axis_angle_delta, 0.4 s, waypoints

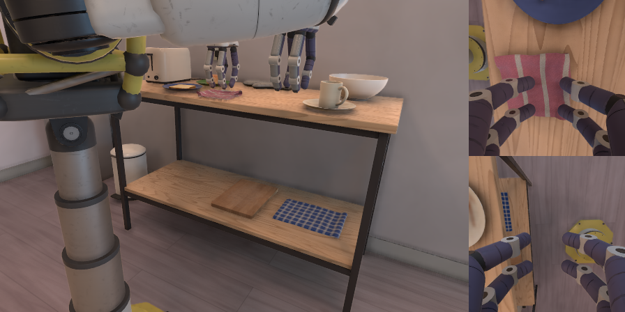R 631 -55 1020, 0 -1 -100, -85 -53 0, 56, tips 30 -41 235, 29 41 234, -29 41 235, -29 -41 234. L 634 440 958, 0 0 -100, 82 58 0, 44, tips 29 35 234, 29 -35 235, -29 -35 235, -29 35 235. Camera 6 -818 1140, 45 82 -36, 88 -48 3

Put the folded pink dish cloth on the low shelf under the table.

right position: 0.0 0.0 0.0; rotation: 0.93 -0.37 0.05 0.6; thumb: 0.0 -0.1 0.0; index: 0.0 0.0 0.0; middle: 0.0 0.0 0.0; ring: 0.0 0.0 0.0
left position: 0.5 -1.0 -2.8; rotation: -0.11 0.14 0.98 4.5; gripper: 4.5; thumb: 0.0 0.0 0.1; index: 0.0 -0.1 0.0; middle: 0.0 -0.1 0.0; ring: 0.0 0.0 0.0
